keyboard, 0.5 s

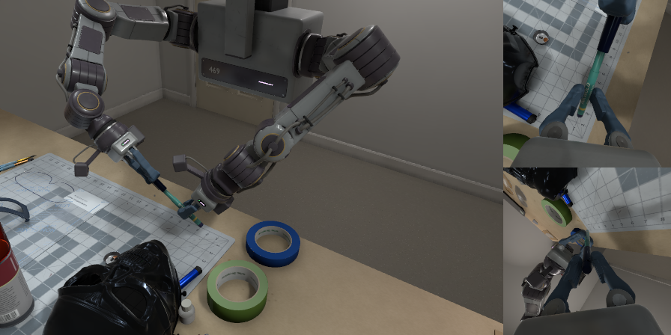R -177 415 586, 71 66 -24, -42 68 60, 11. L -100 476 560, -61 76 20, 30 0 95, 9. Base. Camera 558, 4 55 84, 100 -7 0

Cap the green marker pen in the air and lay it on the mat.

R> d18 f17 s5 x11 L> x9
